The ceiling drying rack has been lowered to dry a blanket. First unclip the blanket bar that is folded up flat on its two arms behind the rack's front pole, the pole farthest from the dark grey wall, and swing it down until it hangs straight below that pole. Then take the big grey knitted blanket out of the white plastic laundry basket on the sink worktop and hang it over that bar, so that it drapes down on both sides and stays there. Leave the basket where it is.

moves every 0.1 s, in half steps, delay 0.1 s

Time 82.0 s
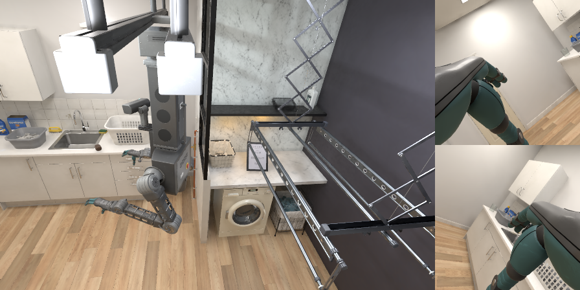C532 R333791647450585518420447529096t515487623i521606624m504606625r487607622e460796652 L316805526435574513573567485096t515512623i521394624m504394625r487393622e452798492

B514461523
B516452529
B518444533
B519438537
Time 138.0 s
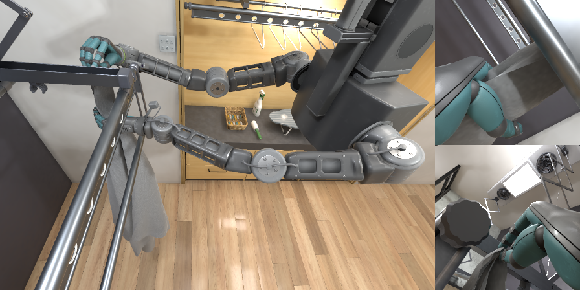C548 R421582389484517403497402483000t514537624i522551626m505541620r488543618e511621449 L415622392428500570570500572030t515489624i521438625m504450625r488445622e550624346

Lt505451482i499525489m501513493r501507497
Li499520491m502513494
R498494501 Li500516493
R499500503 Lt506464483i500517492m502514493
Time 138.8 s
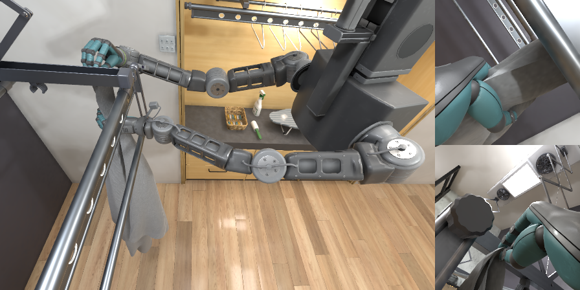C548 R421584390484517403497401483000t514538624i522551626m505541620r488543618e511623449 L415623392428500569569500572003t514471622i520452622m504453625r488450620e550624346

R496504501 Li498520489
Lt507458480
Li498521489
hold
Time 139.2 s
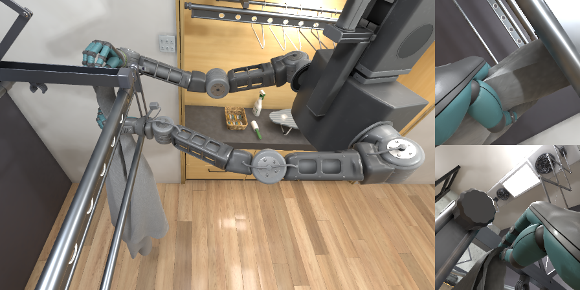C548 R421585390484517403497401484000t514538624i522551626m505541620r488543618e511623450 L415623392428500569569500572003t514471623i521453623m504454625r488450620e550625345

hold
hold
hold
hold
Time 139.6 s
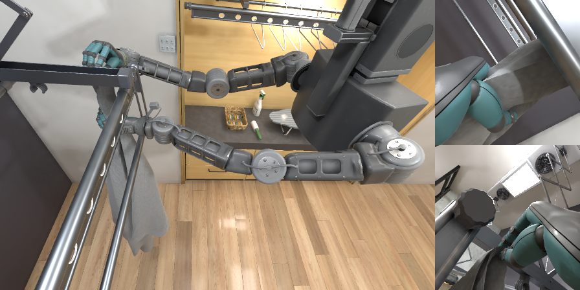C548 R421585390484517403497401483000t514538624i522551626m505541620r488543618e511623450 L415623392428499569569500572003t514471623i520453624m504454625r488450620e550625345

Rt507543474
hold
hold
hold
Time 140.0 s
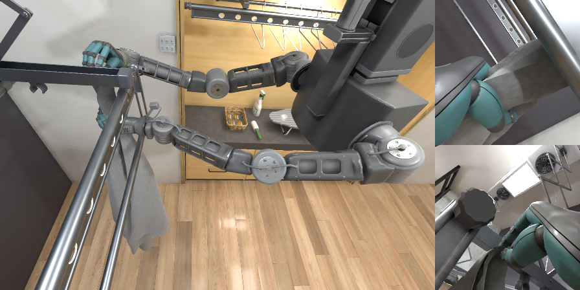C548 R421585390484517403497401483000t514538624i522551626m505541620r488543618e511623450 L415623392428499569569500572003t514471623i520453624m504454625r488450620e550625345

hold
hold
hold
hold
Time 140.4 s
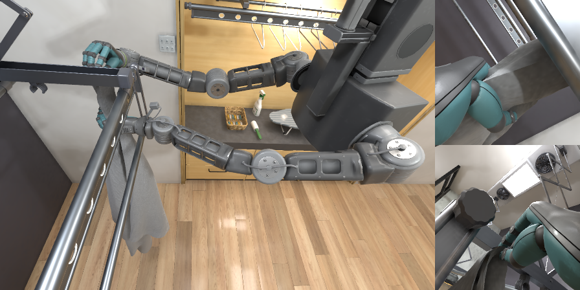C548 R421585390484517403497401483000t514538624i522551626m505541620r488543618e511623450 L415623392428499569569500572003t514471623i520453624m504454625r488450620e550625345

hold
hold
hold
hold
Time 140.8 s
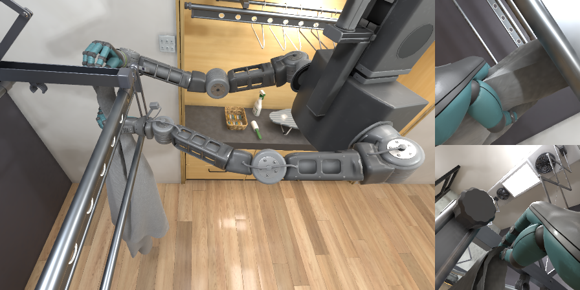C548 R421585390484517403497401483000t514538624i522551626m505541620r488543618e511623450 L415623392428499569569500572003t514471623i520453624m504454625r488450620e550625345

hold
hold
hold
hold
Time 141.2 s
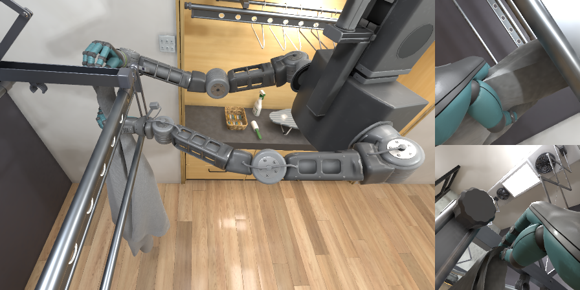C548 R421585390484517403497401483000t514538624i522551626m505541620r488543618e511623450 L415623392428499569569500572003t514471623i520453624m504454625r488450620e550625345

hold
hold
hold
hold
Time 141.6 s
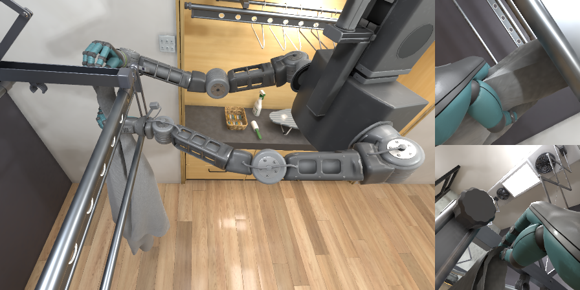C548 R421585390484517403497401483000t514538624i522551626m505541620r488543618e511623450 L415623392428499569569500572003t514471623i520453624m504454625r488450620e550625345

hold
R498492501
hold
R498494501498500501500
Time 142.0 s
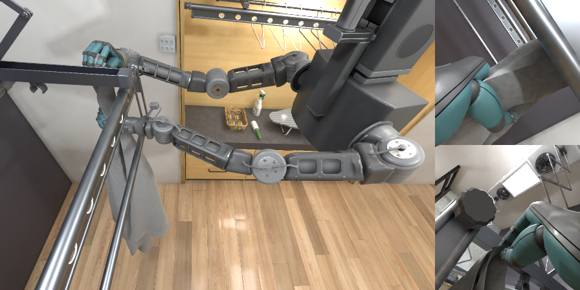C548 R421585390484517403497401483000t514538624i522551626m505541620r488543618e511623450 L415623392428499569569500572003t514471623i520453624m504454625r488450620e550625345

hold
hold
R497500499502500499500t506538479i496475487m500501500r500504502
Rt503513494i499499498m499518505r498518505
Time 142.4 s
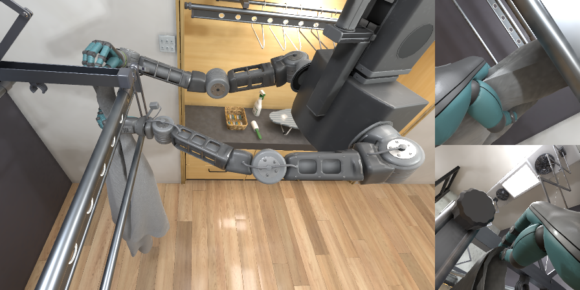C548 R421585390484516403497401484000t514538624i522551626m505541620r488543618e511623449 L415623392428499569569500572003t514471623i520453624m504454625r488450620e550625345

R498500501t501479501i500528501m497539506r497534505
Rt501465501i500537500m497544505r498539501
Rt501462500i499535498m501530500r501527499
Rt500480499i499516498r502514498 Li498521488
